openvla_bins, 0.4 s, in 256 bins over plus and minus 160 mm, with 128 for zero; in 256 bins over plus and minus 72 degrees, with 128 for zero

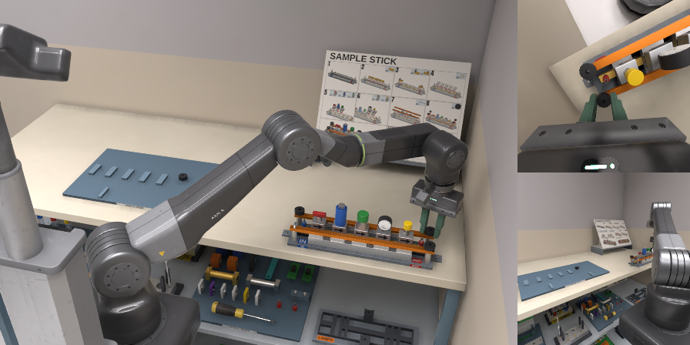R 424 142 1378, 1 84 54, -81 -31 50, 24. Base. Camera 933, -1 -84 -54

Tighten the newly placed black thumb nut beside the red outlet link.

128 128 128 128 128 128 91 128 128 128
